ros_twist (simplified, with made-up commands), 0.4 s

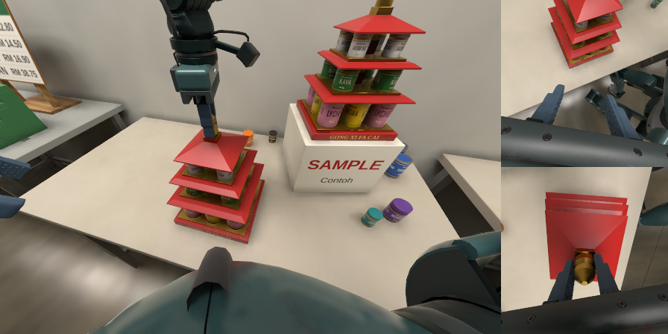R 432 15 1015, 0 0 -100, -99 15 0, 29. L 274 233 1056, 25 -43 -87, -87 -50 0, 60. Base. Head -10 44. Camera 110 -14 1199, 71 -12 -69, -17 -99 0

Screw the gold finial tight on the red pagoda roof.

right_twist: {linear: {x: 0.000, y: 0.000, z: 0.000}, angular: {x: 0.00, y: 0.00, z: 0.00}}
right_gripper: {position: 0.042}
left_twist: {linear: {x: 0.000, y: 0.000, z: 0.000}, angular: {x: 0.00, y: 0.00, z: 0.00}}
left_gripper: {position: 0.060}
cmd_vel: {linear: {x: 0.000, y: 0.000}, angular: {z: 0.000}}
head: {pan: 0.00, tilt: 0.00}
